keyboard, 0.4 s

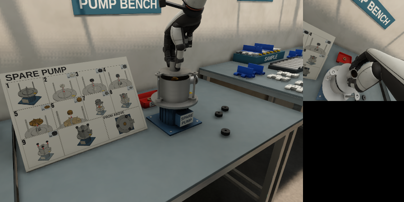R 85 176 743, 1 100 0, -27 0 96, 31, tips 21 40 176, 34 91 178, 8 93 178, -15 61 80, -31 59 72. Base. Camera 426, -1 41 91, 100 1 0

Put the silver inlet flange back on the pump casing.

> f3 s1 x15
